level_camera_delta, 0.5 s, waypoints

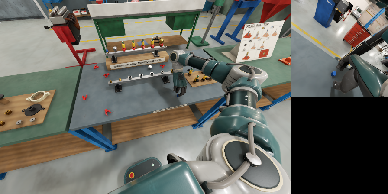R 224 508 427, 1 100 0, 22 0 -97, 39, tips 15 19 124, 24 73 125, 6 73 125, -10 40 66, -21 40 60. Base. Camera 554, 0 80 59, 100 0 0

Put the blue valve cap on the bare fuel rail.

R506525495500503500483t500509500i500490500m500490500r501500499l500500500
